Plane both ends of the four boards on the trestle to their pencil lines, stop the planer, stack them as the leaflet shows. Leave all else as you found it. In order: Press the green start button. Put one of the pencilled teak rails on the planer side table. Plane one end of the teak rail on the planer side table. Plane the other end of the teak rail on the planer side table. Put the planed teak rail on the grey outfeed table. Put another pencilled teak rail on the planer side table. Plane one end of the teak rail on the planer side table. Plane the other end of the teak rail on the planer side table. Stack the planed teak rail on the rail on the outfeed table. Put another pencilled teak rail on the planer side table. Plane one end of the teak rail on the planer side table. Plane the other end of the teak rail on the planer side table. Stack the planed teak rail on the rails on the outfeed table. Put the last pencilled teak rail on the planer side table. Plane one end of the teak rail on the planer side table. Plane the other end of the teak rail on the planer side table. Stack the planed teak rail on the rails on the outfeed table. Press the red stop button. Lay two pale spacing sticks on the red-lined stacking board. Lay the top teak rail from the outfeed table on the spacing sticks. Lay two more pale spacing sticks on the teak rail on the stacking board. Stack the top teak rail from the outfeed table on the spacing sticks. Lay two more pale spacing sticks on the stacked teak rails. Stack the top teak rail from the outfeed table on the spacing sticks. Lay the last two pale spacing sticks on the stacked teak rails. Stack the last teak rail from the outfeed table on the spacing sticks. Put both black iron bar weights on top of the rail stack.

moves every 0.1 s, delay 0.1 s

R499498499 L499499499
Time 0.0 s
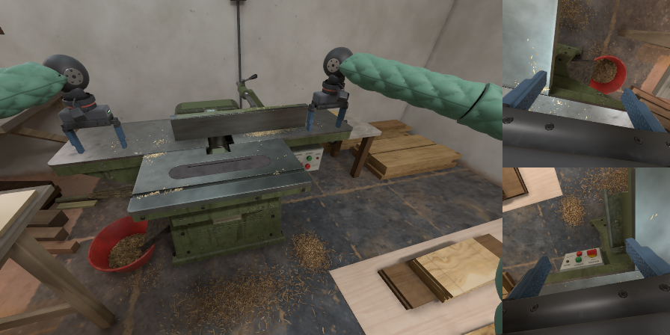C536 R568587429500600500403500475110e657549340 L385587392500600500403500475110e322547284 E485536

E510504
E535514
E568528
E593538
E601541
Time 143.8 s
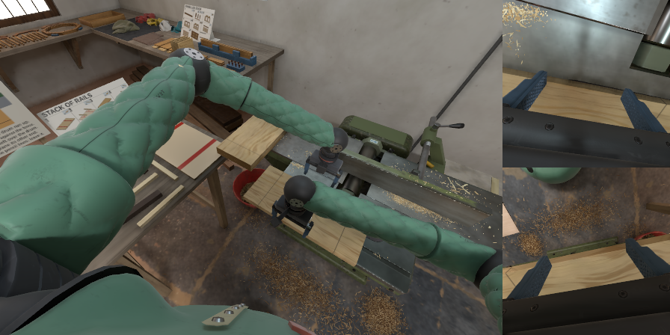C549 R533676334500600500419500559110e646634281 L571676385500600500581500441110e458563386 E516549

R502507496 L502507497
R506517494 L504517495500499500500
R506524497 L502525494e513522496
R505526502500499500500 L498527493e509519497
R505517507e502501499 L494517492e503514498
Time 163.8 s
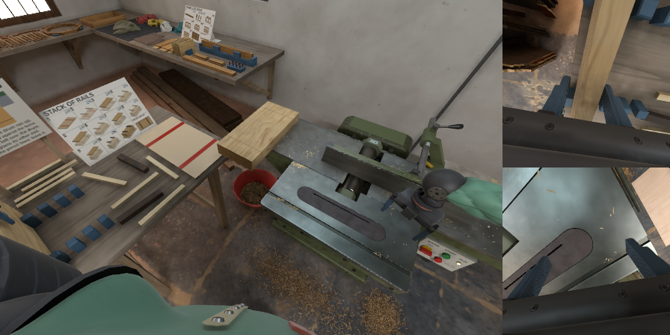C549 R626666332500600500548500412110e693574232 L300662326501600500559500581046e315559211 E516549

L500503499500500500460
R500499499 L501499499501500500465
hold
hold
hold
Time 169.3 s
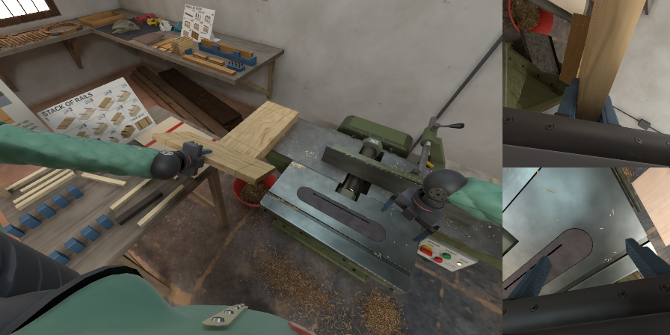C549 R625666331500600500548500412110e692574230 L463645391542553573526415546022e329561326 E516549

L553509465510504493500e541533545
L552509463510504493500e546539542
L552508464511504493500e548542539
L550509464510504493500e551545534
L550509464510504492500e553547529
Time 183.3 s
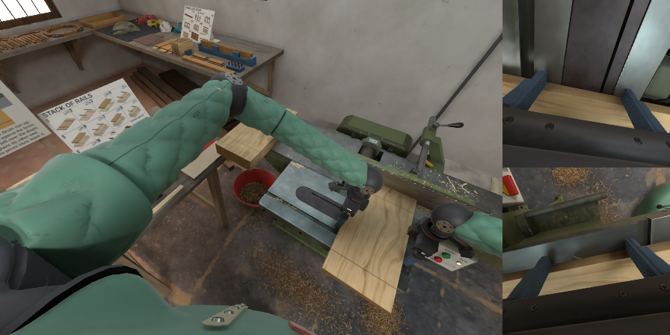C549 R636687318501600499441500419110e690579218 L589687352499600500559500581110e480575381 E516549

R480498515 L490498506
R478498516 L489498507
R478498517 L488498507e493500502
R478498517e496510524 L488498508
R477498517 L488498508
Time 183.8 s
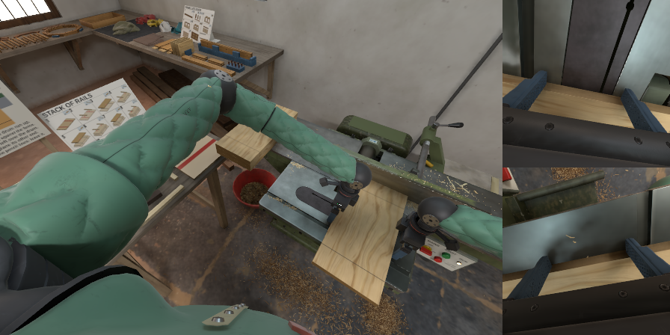C549 R629687323501600499441500419110e689583225 L582687357499600500559500581110e473574383 E516549

R477498518 L488498508
R476498518 L487498509
R477498518 L488498508
R477498518 L487498508
R477498518 L488498508
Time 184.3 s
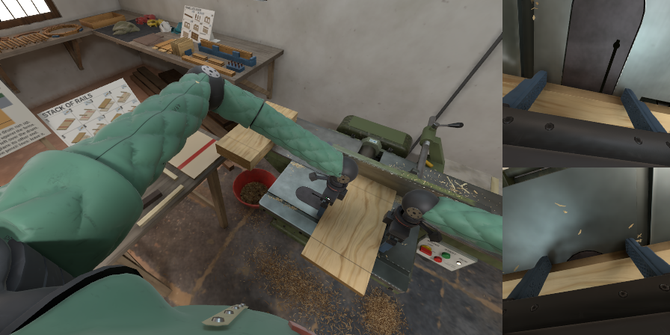C549 R621687329501600499441499419110e687587234 L574687363499600500559500581110e465572385 E516549

R477498518 L487499508e493501501
R477498518 L487499508e493501501
R477498518 L488499508e491501501
R477498518 L488499508
R477499518 L487498509
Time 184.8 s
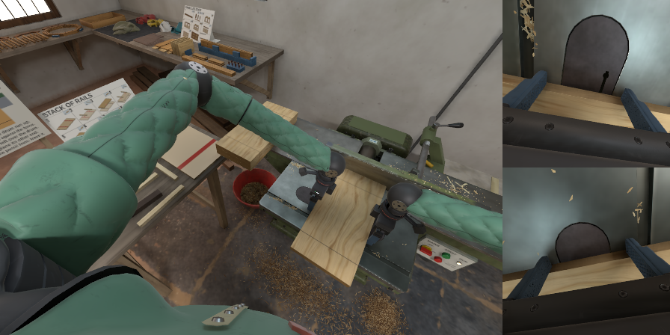C549 R613687335501600499441500419110e685591242 L566687369499600500559500581110e457571387 E516549

R477499518 L488498508
R478498518 L488498508
R478498518e491508524 L488498508
R478498518 L488498508
R477498518 L488498509
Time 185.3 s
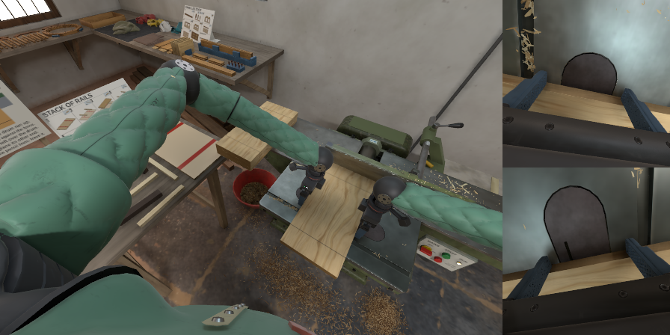C549 R604687341501600499441500419110e682595251 L558687376499600500559500581110e448570387 E516549

R477498518 L488498509e492501500
R478498518 L488498508e493500500
R478498518 L488498508e492501500
R478498518 L488498508e491502500
R477498518 L488498509e492501500
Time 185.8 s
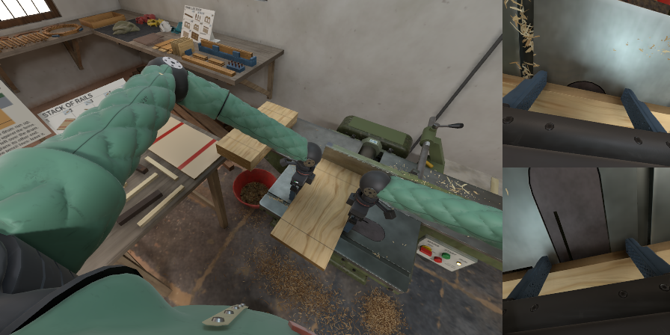C549 R596687347501600499441500419110e678599260 L549687382499600500559500581110e441568388 E516549

R478498518 L488498508
R478498518 L488498509
R478498518 L488498509
R477498519 L488498509
R478498518 L488498508
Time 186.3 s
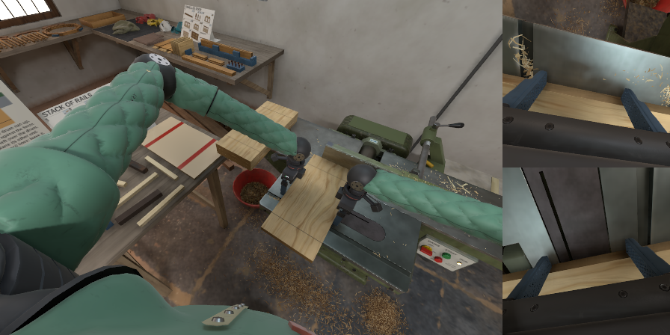C549 R587687354501600499441500419110e674602269 L541687388499600500559500581110e433566387 E516549

R478498518 L489498508
R479498517e486505523 L489498508
R480498517 L490498508
R482498515 L493498505e496502499
R486498512 L496498503e501501500
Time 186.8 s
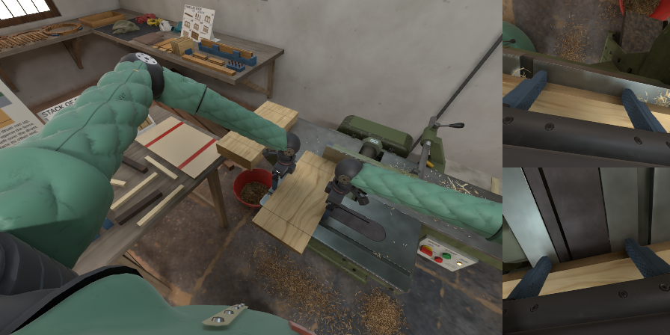C549 R579687360501600499441499419109e669604277 L533687394499600500559501581110e426566387 E516549

R490498509
R493498507
hold
L504498497
hold
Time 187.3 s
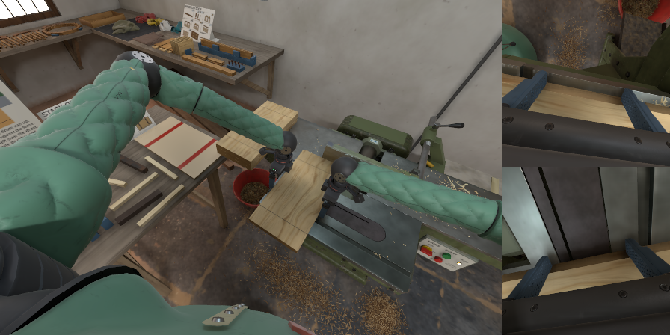C549 R577687361501600499441499419109e668605279 L531687395499600500559501581110e424565386 E516549

hold
R491498506 L505498494
R488496503 L503496489
R482487493502495501500 L494487473499495498500
R477478484502490501500 L485479456499490498500
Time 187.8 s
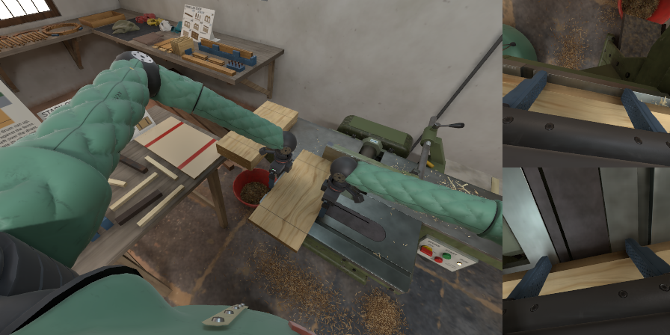C549 R577687361501600499441500419109e667605279 L530687395498600501559501581110e423564386 E516549

R484478493502483502500 L487479453499484498500e485494498
R495487507502478502500 L496487458499478498500e496502499
R500493516501475502500 L504493462499475498500
R498495519501475503500 L507495466498476498500
R495496519500475503500 L509495467498476497500
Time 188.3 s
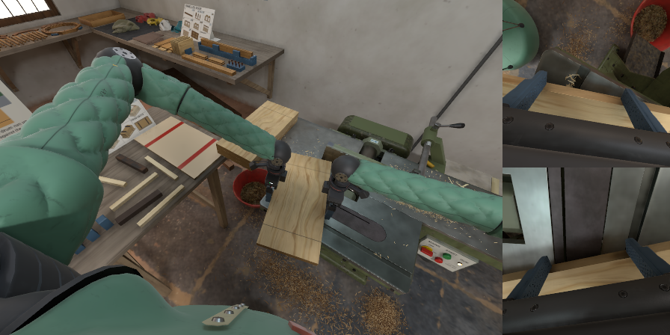C549 R577682359503600500471500404110e669600279 L522682376498600502529499596110e415562384 E516549

R492496518500475503500 L510494467499475497500
R488495516500476503500 L512494467499476497500e507514500
R487494514500476503500 L514493468500476497500e510515500
R485495513500476503500 L517493469500476497500e512517500
R483496512500475502500 L519494471500476497500e513518500
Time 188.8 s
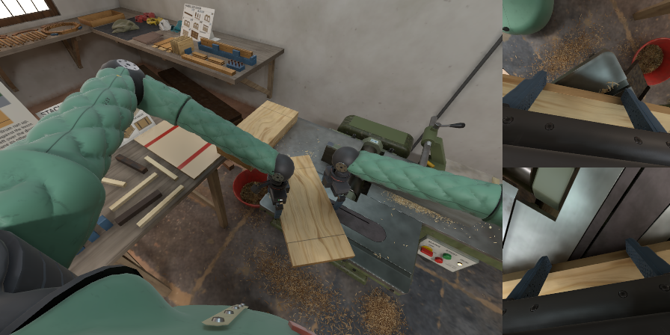C549 R579682369502600500519500402110e667596284 L522682358497600500481500598110e414570383 E516549

R481496511499476502500 L521495474500476497500e514519500
R479497509499476502500 L522495477501476497500e516518500
R477499508499476502500 L523496479501476497500
R477501506498476502500 L524498482502477497500
R476507504498478502500e482503522 L523504486502478497500
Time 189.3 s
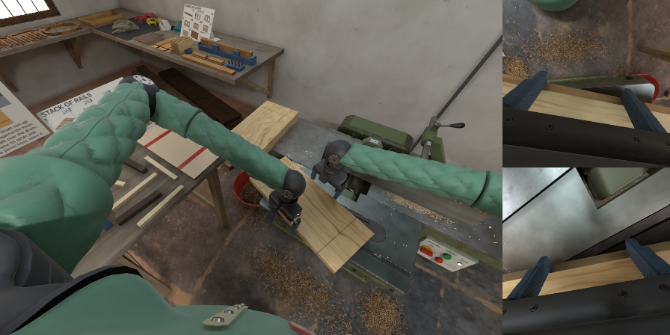C549 R575682378502600502562500422110e663594293 L529683342498600499438500578110e421580383 E516549

R477511503498481501500 L520508493502482498500
R483508498498490501500 L514506501502490498500
R489503495 L507501505
R494500496 L502497503
R498495500 L498494498e499496501
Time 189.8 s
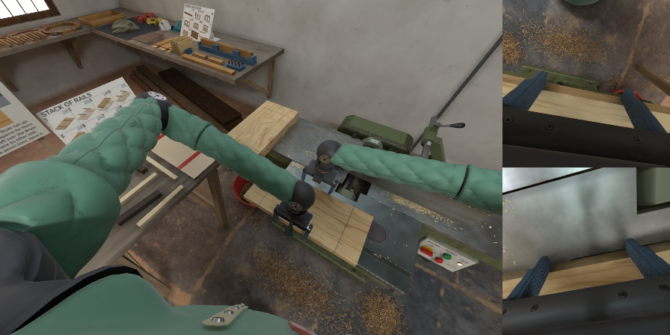C549 R570687382501600502581500442110e658594299 L535687336499600498419500558110e426590381 E516549

R504480504498503501500 L493480495502503499500e495487503
R511467504499507501500 L487468495501508499500e489478504
R519475490499520500500 L479476508500520499500e480473503
R525490475499533500500 L473490523500532500500e474470502
R524497466500538500500 L474497533500538500500e475469501
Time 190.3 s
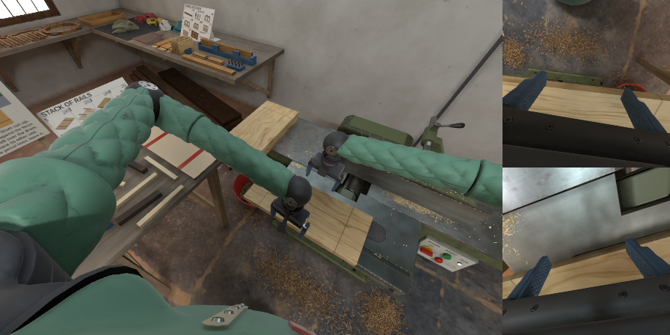C549 R574678382500600500572500430110e662590296 L530678336501600500429501570110e421581383 E516549

R520498461500539500500 L479498538500539500500
R514499459500538500500 L485498539500539501500
R508499458499539500500 L490498540500539501500
R501498456499540500500e511507473 L497497544500540500500e502477504
R495498456500540500500e508508477 L503498543500540500500e509480504
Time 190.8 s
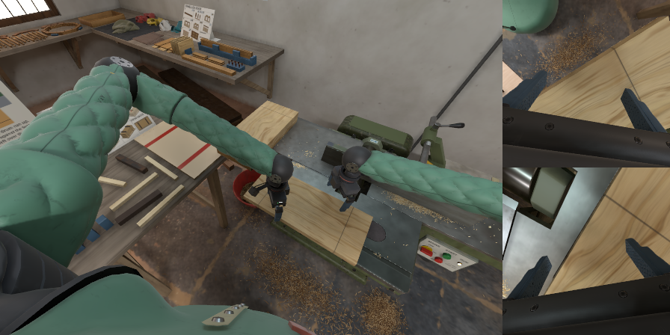C549 R584677362500600501507501400110e673593277 L521677357500600499493501600110e411566383 E516549

R488498458500539500500 L510497540501539500500e516487504
R482498460499538500500 L515498538501538500500e521490505
R476498463499539500500 L521498537501539500500e528492506
R472499466499539500500e494522497 L526499533500540500500e531499505
R467496471500540500500 L532496529500540500500e536500505
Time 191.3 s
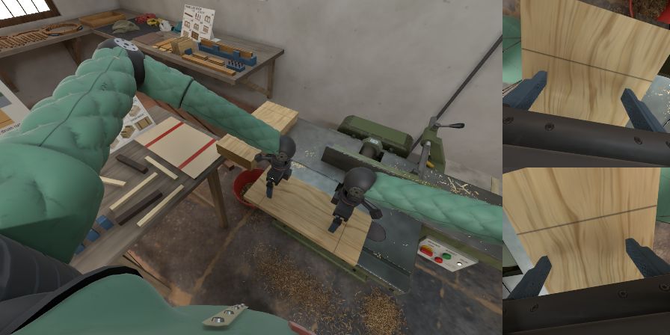C549 R578677342500600500444500417110e676600266 L526677378500600500556501583110e419557386 E516549

R463497476500539500500 L535496523500539499500e537503504
R459500480499539500500 L537499515501539499500e539508503
R457497487499540500500 L540497511501540499500e542507502
R457498494500539500500 L541498504500539500500e544508501
R456498499500539500500e466537521 L542498498501539500500e544510499
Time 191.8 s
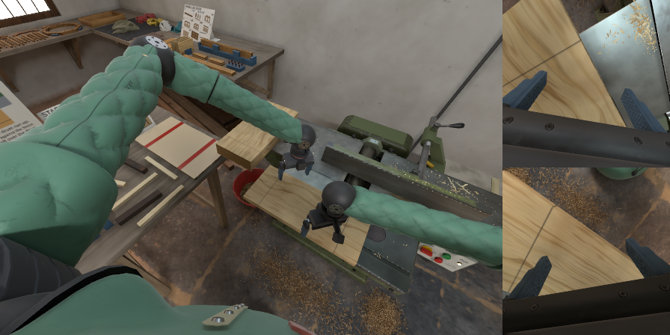C549 R557676329500600500401500485110e667614270 L547676391500600499599500515110e438557387 E516549

R458497507500538500500 L540497492501538500500e541510498
R459497511500537500500e462529520 L538495488500537499500e539507497
R467501510500530500500 L529500485500530499500
R479497511501520500500 L519496489501520499500
R488499505500511500500 L509499492500511500500
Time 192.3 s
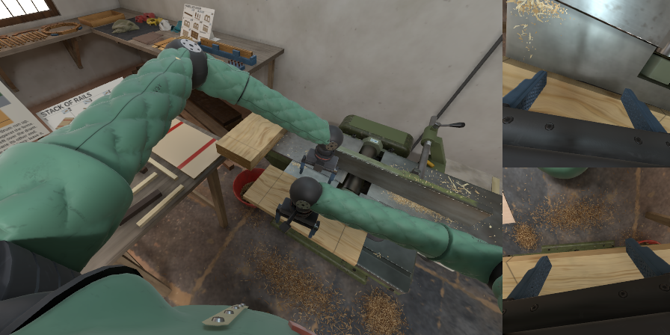C549 R537675331500600499412500547110e649631280 L567675387499600499588500453110e457558386 E516549

hold
R499499499
hold
hold
hold
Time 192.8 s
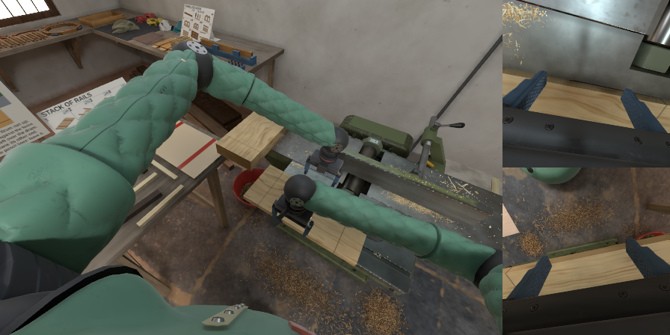C549 R533675334500600499419500559110e646634281 L571675385499600500581500441110e460559386 E516549

hold
L498498499
hold
hold
hold
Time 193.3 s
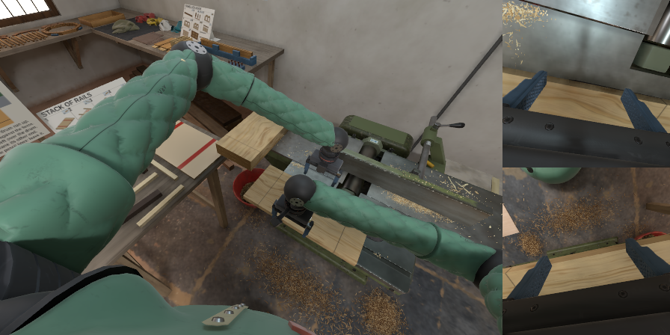C549 R533675334500600500419500559110e646634281 L571675385499600500581500441110e460559386 E516549

hold
hold
hold
hold
R503507496 L502506497
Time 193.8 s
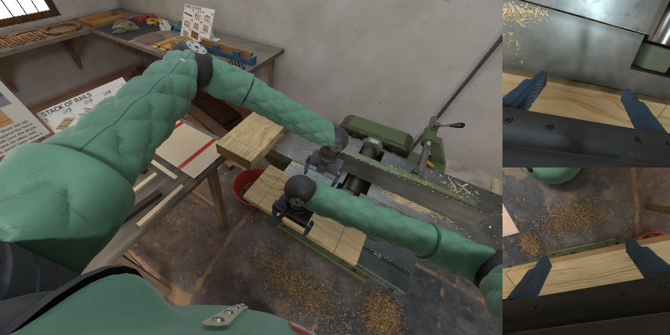C549 R533675334500600500419500559110e646634281 L571675385499600500581500441110e460559386 E516549

R506517494500499500500 L504516495
R506525497 L502524494500499500500e510520497
R504526502 L498526493e508519497
R505516507 L494516492
R506505510 L491505490
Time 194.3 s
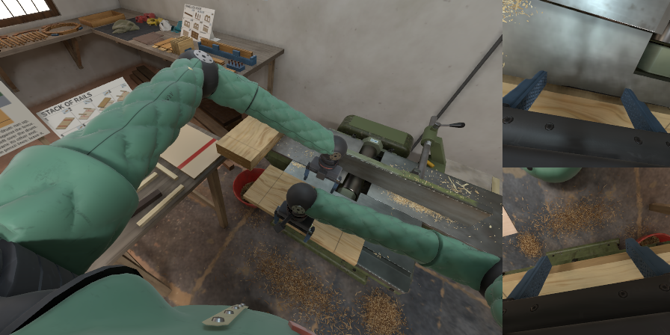C549 R536684333500600499418500558110e647636277 L572683384499600499582500442110e463564385 E516549

R504499508 L492499490
R504497506 L494497491500500500500
R507488506502499499500 L495489490499499500500
R512480503502496499500 L496481489499497501500
R529481492502488499500e527474490 L500483485498489501500
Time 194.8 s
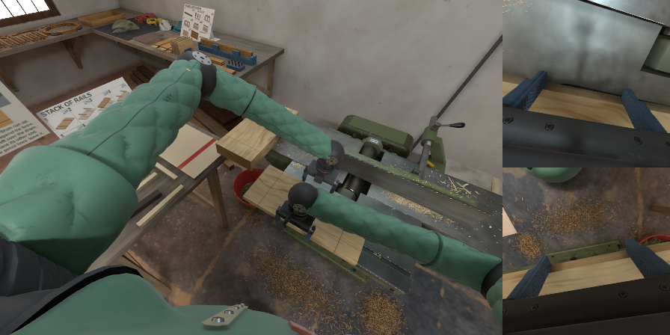C549 R538686334499600498418500557110e648635276 L570685381501600502582500443110e461564385 E516549

R546488482502480499500e542465474 L504491480498480501500
R556493478503476499500e547461464 L507495477498476501500
R557494479503476499500e544461460 L507497474497476500500
R556494483503476499500e540459460 L506497472497476500500
R555493486503475500500 L505497471497476500500
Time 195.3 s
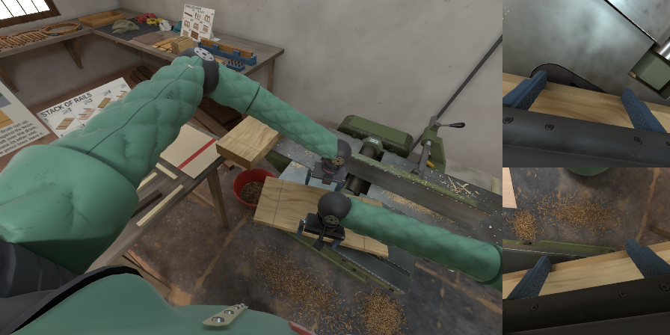C549 R559682321499600497403500524110e667620260 L573681377500600503597501476110e463562385 E516549

R554493488503476500500 L507496468497476499500e513508497
R554493489503476500500 L508496464497476499500e512508497
R552493491504476500500 L509495463497477499500e512509497
R552494493504476500500 L511496460497476499500e514513496
R550493495503476500500 L512495458497476498500e517513495
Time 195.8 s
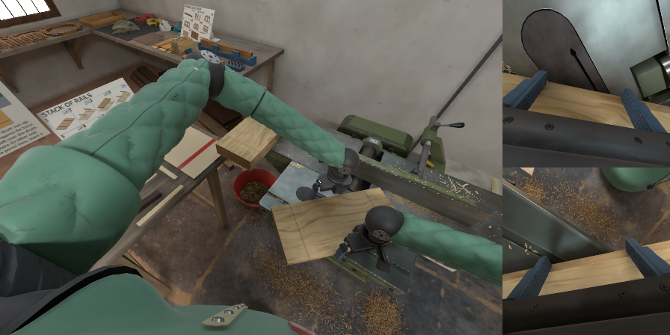C549 R589682311500600497403500476110e684597236 L575681367499600502597501524110e467563384 E516549

R548493497503476501500 L514495457497476498500e517511495
R550494499503476501500 L519496455497476498500
R550496499503477501500 L525497454498478498500
R551497501503479501500 L533498456498480498500
R550499503502482502500 L538500460498482497500e537519486
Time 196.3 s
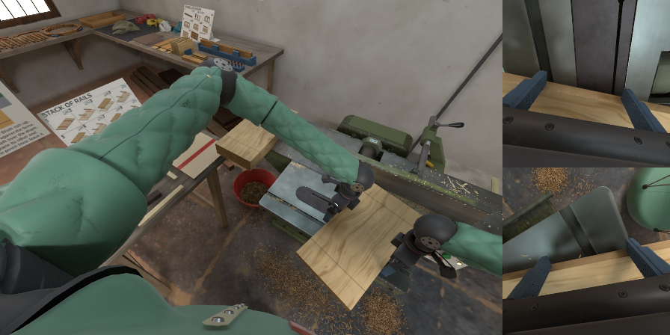C549 R619683305501600498425500434110e690579214 L582682349498600502575500566110e476568382 E516549

R541503509502487502500 L537503473498487497500e534518486
R526505515503493502500 L531504488498494497500
R511503515 L520503496498498497500
R500500511502500501500 L510500497
R497501509 L507500498
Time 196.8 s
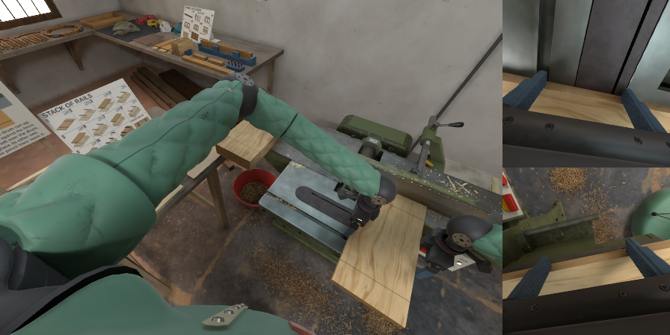C549 R640686307501600498442499419110e689573208 L594686342497600501558501581110e487574378 E516549

R498501509 L508501499
R500501511 L510501502499501498500
R501501512 L510501503
R499501510 L509500502
R497500508 L507500499
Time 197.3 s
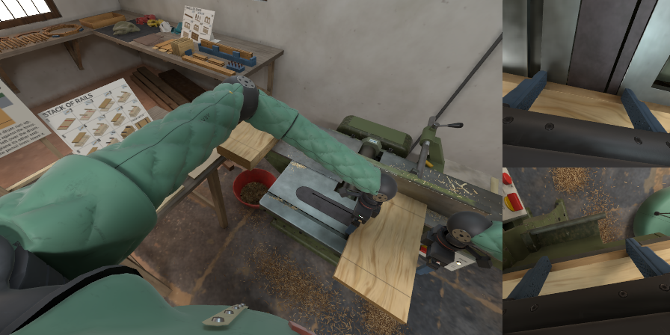C549 R644687311500600498442499419109e691574210 L597686345499600500558501581110e489576378 E516549

L507500498
hold
R495499505
hold
hold
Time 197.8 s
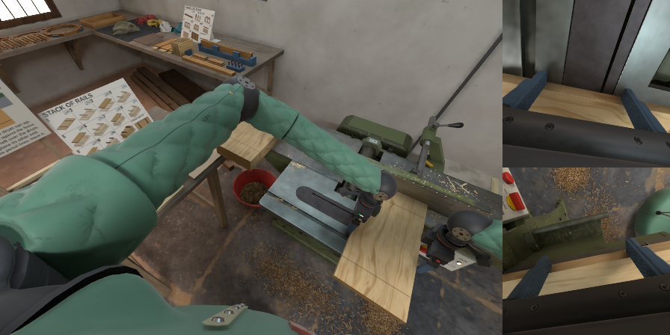C549 R645687312501600499441499419110e691574210 L598687346499600500559501581110e489576378 E516549

hold
hold
R492499505 L503499498
R490499507 L500499499
R486499510 L496498501
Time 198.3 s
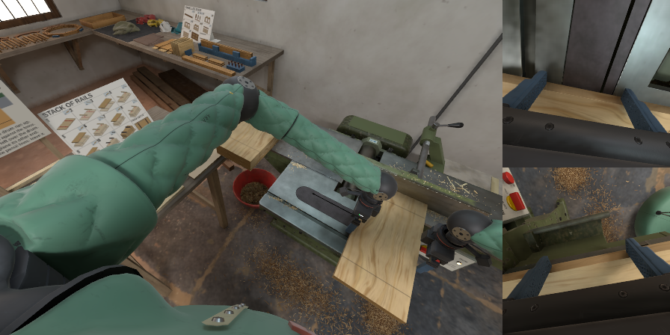C549 R645687312501600499441499419110e690575210 L598687346499600500559501581110e489576378 E516549

R483498511 L493498503
R481498513 L491498505e497501501
R480498513 L490498505
R500499499500500500500 L499498498500500500500
hold
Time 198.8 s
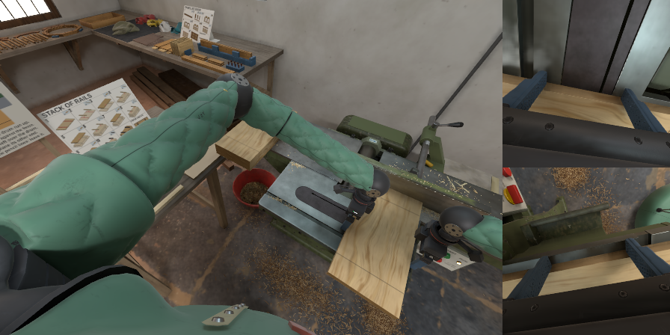C549 R640687315501600499441500419110e689577213 L593687348500600500559501581110e484575379 E516549

hold
R498498499501500500500
hold
hold
hold
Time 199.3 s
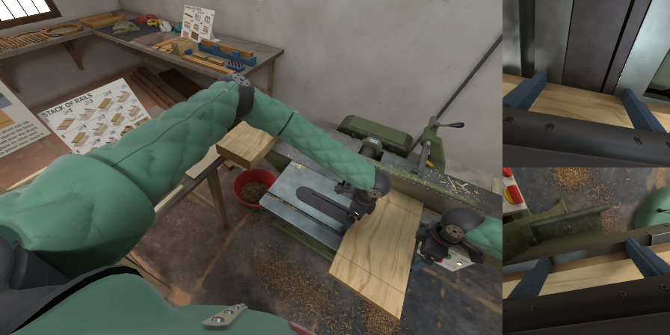C549 R641687314501600499441500419110e690576212 L594687348499600500559501581110e485575378 E516549

hold
hold
hold
hold
hold
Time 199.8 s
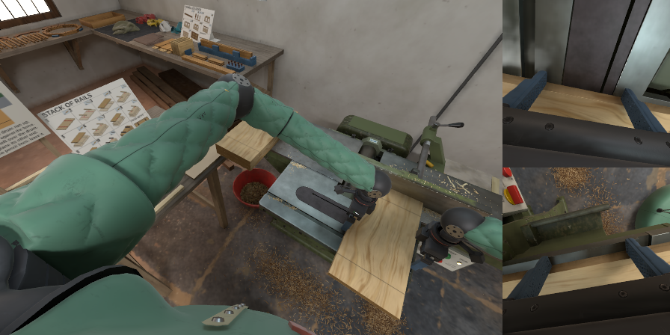C549 R641687314501600499441500419110e690576212 L594687348499600500559501581110e486575378 E516549

hold
hold
hold
hold
hold
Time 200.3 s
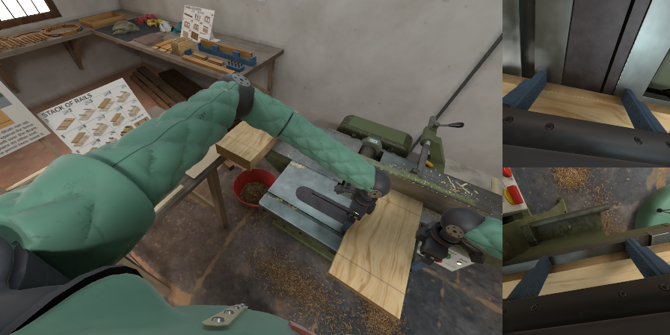C549 R641687314501600499441500419110e690576212 L594687348499600500559501581110e486575378 E516549

hold
hold
hold
hold
hold
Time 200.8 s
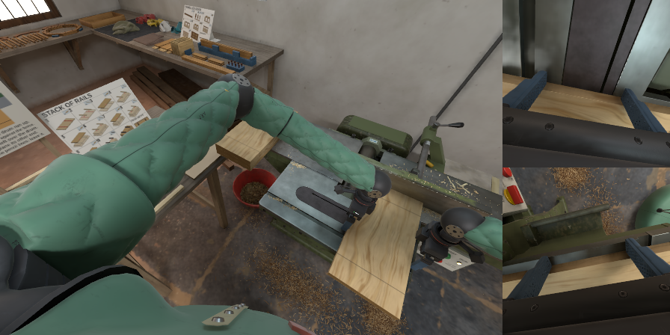C549 R641687314501600499441500419110e690576212 L594687348499600500559501581110e486575378 E516549

hold
hold
hold
hold
hold
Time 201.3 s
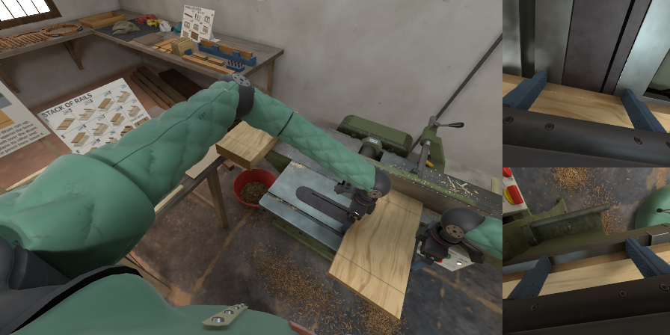C549 R641687314501600499441500419110e690576212 L594687348499600500559501581110e486575378 E516549

hold
hold
hold
hold
hold
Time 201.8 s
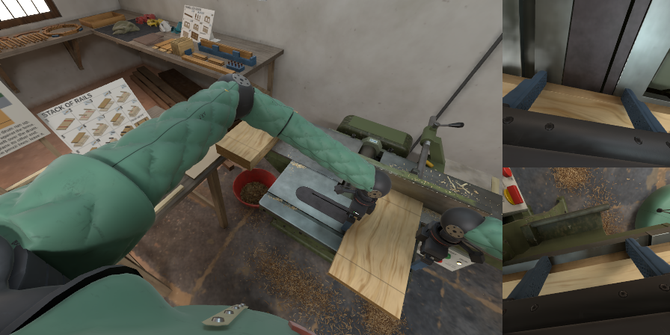C549 R641687314501600499441500419110e690576212 L594687348499600500559501581110e486575378 E516549

hold
hold
hold
hold
hold
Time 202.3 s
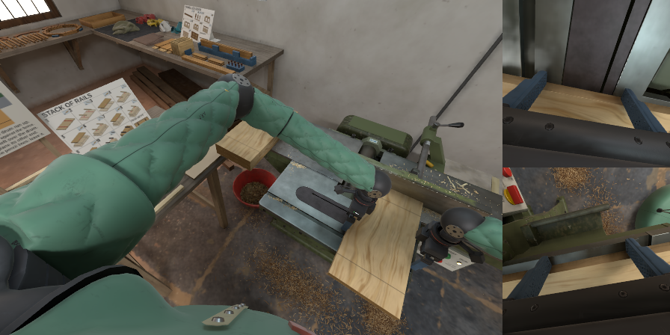C549 R641687314501600499441500419110e690576212 L594687348499600500559501581110e486575378 E516549

hold
hold
hold
hold
hold
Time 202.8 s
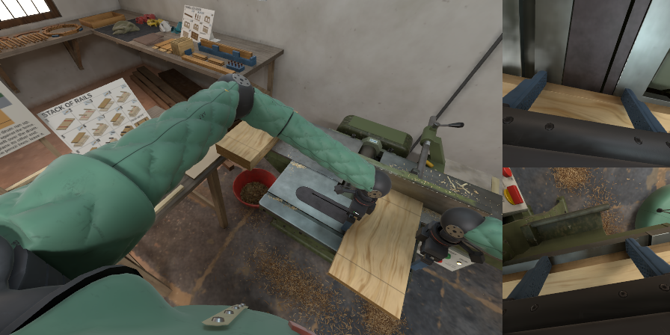C549 R641687314501600499441500419110e690576212 L594687348499600500559501581110e486575378 E516549

hold
hold
hold
hold
hold
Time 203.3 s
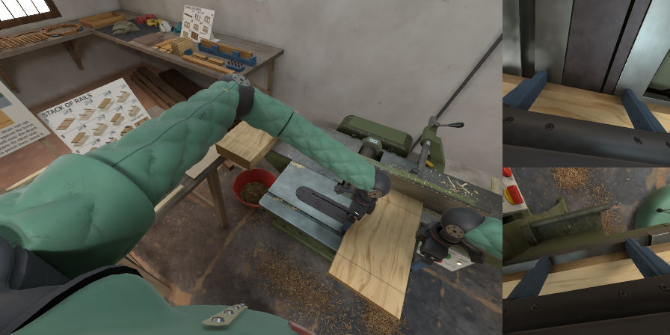C549 R641687314501600499441500419110e690576212 L594687348499600500559501581110e486575378 E516549

hold
R499498500501500500500 L501498498500500499500
R498498500 L502498498500500498500
R496498501501500501500 L503498497
R495498502 L504498496
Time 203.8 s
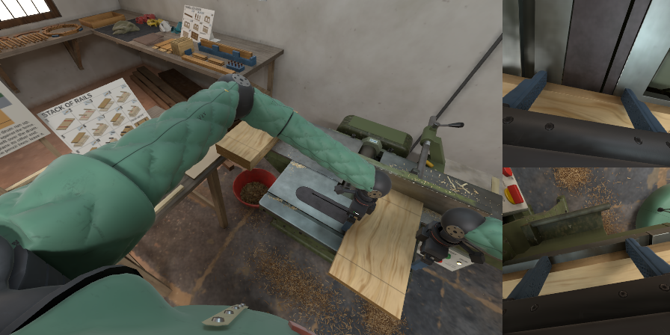C549 R641687314501600500441500419110e690576212 L595687348500600500559500581110e485575378 E516549

R494498503 L506498497
R494498504 L507499497
R494498505 L507499497
R495499505
L507499498
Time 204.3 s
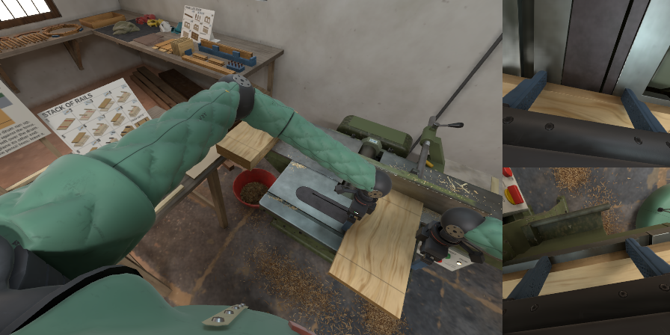C549 R642687314501600500441500419110e690576212 L595687348499600500559500581110e486576379 E516549

hold
L507499497
hold
hold
hold
